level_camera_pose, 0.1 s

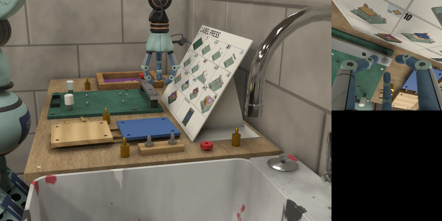R -18 283 1226, 0 100 0, 6 0 -100, 44, tips 0 -30 147, 26 14 146, -26 16 146. Base. Camera 391, 0 30 95, 100 -1 0
R495571557500600500506500400044t500500500i500500500m500500500 B500500500

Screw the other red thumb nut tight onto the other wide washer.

R496571557500600500506500400044i500501500 B496469500
